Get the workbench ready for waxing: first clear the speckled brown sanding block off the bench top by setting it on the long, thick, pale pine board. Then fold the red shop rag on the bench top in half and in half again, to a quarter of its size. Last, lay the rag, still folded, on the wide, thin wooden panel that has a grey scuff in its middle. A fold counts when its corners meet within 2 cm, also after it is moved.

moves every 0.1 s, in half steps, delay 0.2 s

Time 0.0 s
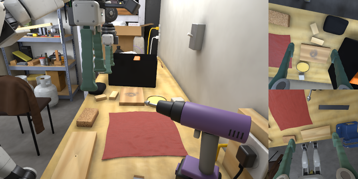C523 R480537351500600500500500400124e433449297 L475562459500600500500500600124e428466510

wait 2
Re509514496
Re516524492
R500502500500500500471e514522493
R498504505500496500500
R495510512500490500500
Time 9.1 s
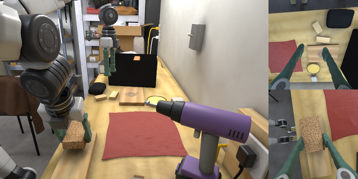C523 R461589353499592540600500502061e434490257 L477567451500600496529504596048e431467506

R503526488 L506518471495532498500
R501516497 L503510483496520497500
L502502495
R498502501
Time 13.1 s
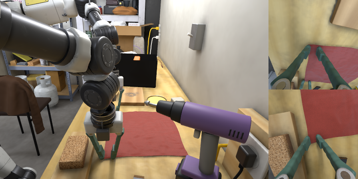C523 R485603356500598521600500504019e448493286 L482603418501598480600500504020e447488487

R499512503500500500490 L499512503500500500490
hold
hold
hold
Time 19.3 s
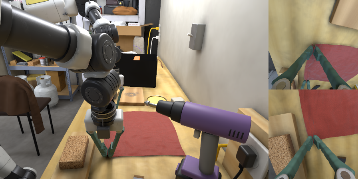C523 R485598357499598521600500504001e447490285 L482598418501598479600500504002e446483488

R491412509500500496500e483444488 L488410508501500493500
R490406512499500494500e481442494 L489406510501498493500
R487410511499500494500e479444494 L486412513500500496500
R490404512501500493500e477444494 L489406510499500494500
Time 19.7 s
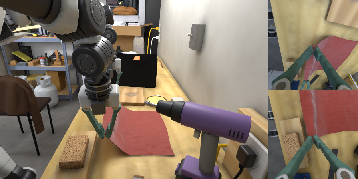C523 R483580358503598521600496504001e444478283 L480579420505598480600495505002e440472493

R486408513501502493500e476446496 L487408511501500493500
R486408513 L487408511502500495500
R488410512500500496500 L486410513500500496500e467466523
R488414512500500496500 L487412515500500496500e470478526
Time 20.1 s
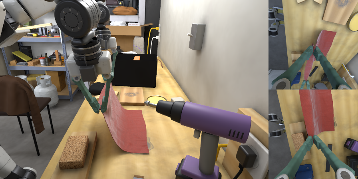C523 R480558361509597521599490503001e438465282 L477558423511597480599490505002e431460499

R489416514500500496500 L489416514501500497500e477486522
R496428515499500494500 L495428513501500497500e483486511
R506448513498502492500 L506448513501498497500
R522488509498502487500 L523488506
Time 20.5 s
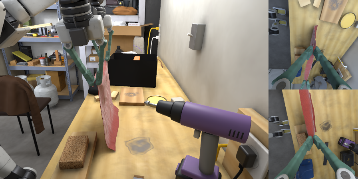C523 R478540364514597521599486503001e433455283 L475540426514597480599487505002e425456504

R538524504497502484500 L539524503502500499500
R547542500496502482500 L547544501501500497500
R549544500497502479500 L547546501
R546544502496502478500e514516511 L544546503
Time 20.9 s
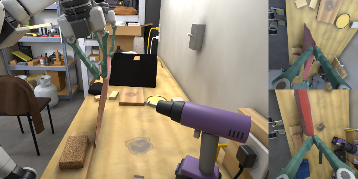C523 R485542365525595518597475502001e434456286 L482542427516597480599485506002e428457502

R543544501496502478500e514516515 L544544503500500496500
R543546501496502478500e518522514 L546544502
R546546502498502477500e519526515 L547546501
R547546501498504477500 L547548501500500496500
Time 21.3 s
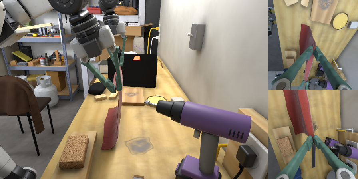C523 R495552366540590515591459502001e438460289 L492552428517596480598484506002e433463499

R547546500496504478500 L546548504
R545544500496502478500 L546544504500498496500e520524481
R545546500496502478500 L546546502e519522480
R545546500496502478500 L546546502500500496500
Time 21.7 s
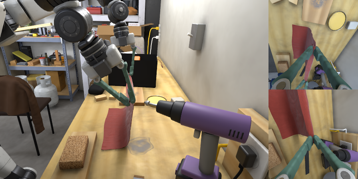C523 R505562366555583511583445501001e443467294 L503563428519596480598482506002e438470495

R543544501498502479500 L545544500
R536534500498502483500 L537536502
R523522502498502487500 L525524501
R511510499 L512510501
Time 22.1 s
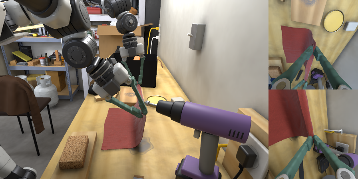C523 R515572366567574509574433501001e447475298 L512572428520596480598481506002e443476490

hold
R500500500499500498500 L498500501501500497500
hold
L500500500
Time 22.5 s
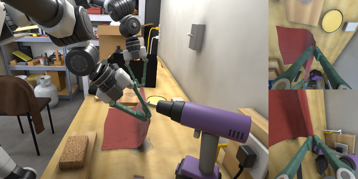C523 R516573366569572508572431501001e448477299 L514573428521596481598480506002e443477490

hold
hold
hold
R492502502502500504500 L494504501
R483508502503500510500e499496498 L486508503499500503500
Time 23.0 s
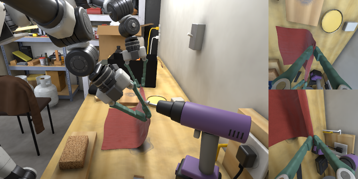C523 R516573366569572507572431501001e448477299 L514573428521596481598479506002e443477490

R476512501502498517500e497494495 L478512504498500505500
R470516503503498521500e497496488 L471514505499502507500
R466520503504500522500 L467518505501502506500
R465520501502500523500 L466518503501502506500
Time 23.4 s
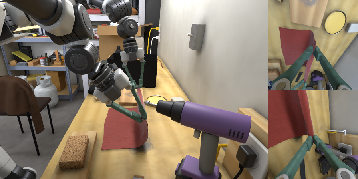C523 R511576367561579510579439501001e447476298 L509576429518596480598483506002e443478492

R462524501502498523500 L466522503499502507500
R462528501502498523500 L465526501499502507500
R462532501502498523500 L462530501501500506500
R462532499504498522500 L460532500501500506500e499512512
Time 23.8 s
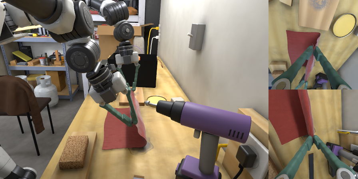C523 R503581367546588512589454500001e447478296 L501581430513597479599487504002e442480495

R460532500504498522500 L460534500499502507500e498508510
R462532499504498522500 L462532499499502507500e499510512
R466532499504498522500 L464530500
R470530499503496521500 L469530500500500504500
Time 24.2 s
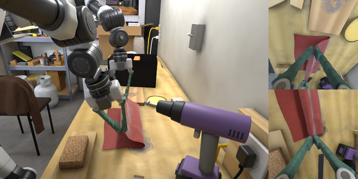C523 R494588367530594515595469500001e448482293 L493588430509597479600492504002e442483498

R475530499503496519500 L475530499501500506500
R479528499503498519500e505514502 L479528499501500506500
R482526500502500517500 L482528500500500504500
R485524501503500514500 L485526501500500504500
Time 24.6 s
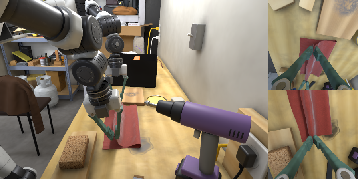C523 R488595367516597518599484502001e449486293 L487594429505598480600496504002e442486499

R483526502503498516500 L485524501500500504500
R487524500503498516500 L486524498500502504500
R488522499502498513500 L487522500
R488516499502498508518 L491516500499500503518
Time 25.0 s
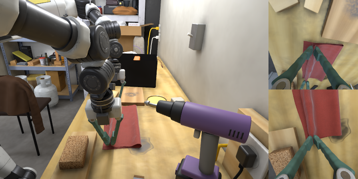C523 R485600367504598520600496502001e450491293 L483600429502598480600499503002e443490499

R494506501
R498500501501500502525 L497500499500500500524
R500494500 L499494498
R500490500 L500488500
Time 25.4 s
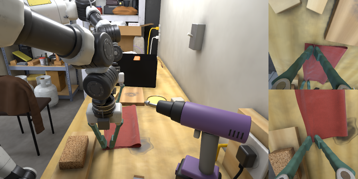C523 R484602367500598521600500503022e450493293 L482602429501598479600500503010e443491499

R503478501 L503476501
R504468500 L504470500500500500540
R503466496 L506478499500504500540
R498468492 L507492496502510499540
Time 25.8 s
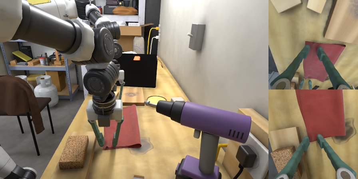C523 R484597367500598521600500503026e450490293 L483598429501598479600500503033e442489499

R497454486e490464485 L510500493503518496540e506488481
R497436479e484452481 L515500490504526494536e507482474
R490426471e479450470 L519498489505530493500e510486466
R483424461 L519498489505534493500
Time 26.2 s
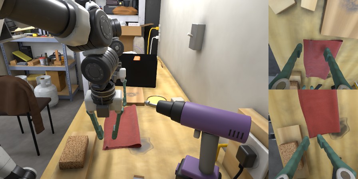C523 R484587364500598521600499503026e447482289 L485597428501598481599497490089e444486495

R477428449 L520498486505534493500
R471436436 L520500486505534493500
R470444434 L519500489505536493500
R472452443 L521498488505534493500
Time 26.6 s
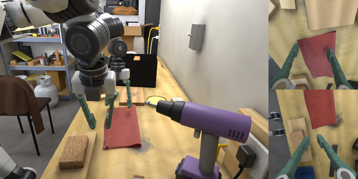C523 R479571353500598521600499503026e440473277 L489596425501599485593493464096e446484488

R480468459e471474468 L521498488505534493500
R488482475e481480485 L520498490505534493500
R495492489e493494495 L522500489506534495500
R498498496e500502500 L521500488506534495500
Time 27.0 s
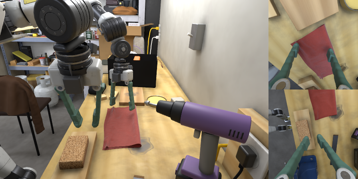C523 R474563343500598521600499503026e433468268 L494596423503599488579491440096e447482480

L521500488506534495500e507502474
L521496488505536496500e506508475
L519500489505536497500e507506470
L519498489507534496500e507510468
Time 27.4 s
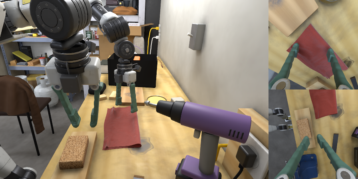C523 R474563343500598521600500503026e433469268 L498596420503600492560491420096e449483473

L521496488506534495500
L517504489507534496500
L522496487507534496500e504502462
L520498486505536497500e501512466
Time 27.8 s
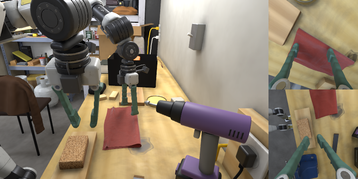C523 R474563343500598521600500503026e433468268 L503596417504600496536495407096e450483465

L519500489505534497500e505512473
L519504489505532497500e504514471
L514522493506524499500e506526471
L511534495504516498500
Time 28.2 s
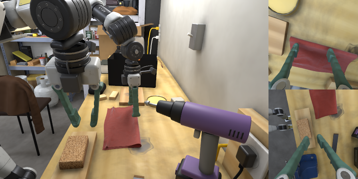C523 R474563343499598521600500503026e433468268 L507596415505600499511498401096e451486458

L504540498502508499500
L502530499
L500516500
hold
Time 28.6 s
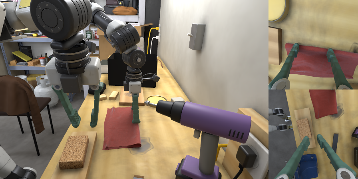C523 R474563343500598521600500503026e433468268 L508603414505600500503500400096e452492455

hold
hold
L500490500
L498478496498500501490
L500464478496500500490
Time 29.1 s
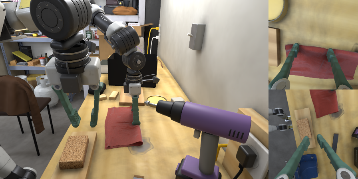C523 R474563343500598521600500503026e433468268 L508603414505600500503500400096e452492455

L502460454490500498460
L503474425482500500460
L504492404478500500460
L504500395476502501460
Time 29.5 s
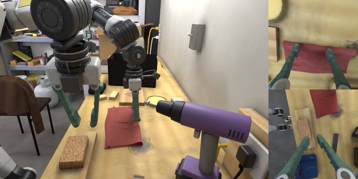C523 R474563343500598521600500503026e433468268 L508596406506600494503494400079e451489454

L504498394475502499460
L503498396475500499460
L502502403477500498471
L503520429483500497500
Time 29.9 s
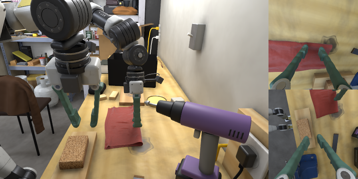C523 R474563343500598521600500503026e433468268 L509595384505597477502477403022e452495448

L503538461490500498500
L502540486
L501530497
L500516500
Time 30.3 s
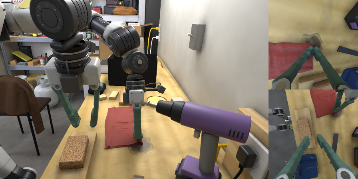C523 R474563343500598521600500503026e433468268 L509601370506594467502467406000e452503444

L500502500
L500490500
L498480501
L490464512504500498500
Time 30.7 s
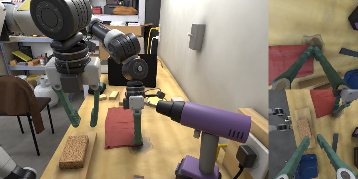C523 R474563343500598521600500503026e433468268 L509603370506594466502466406000e452503444

L478456528508500498540
L459466549517498498540
L443484566525498497540
L437492571527498496537
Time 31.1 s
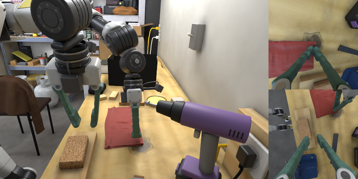C523 R474563343500598521600500503026e433468268 L506595374508595471502470404003e452495450

L439492572527498496500e496454524
L443492566525498497500e494456514
L450494558523500498500
L465496542517500498500
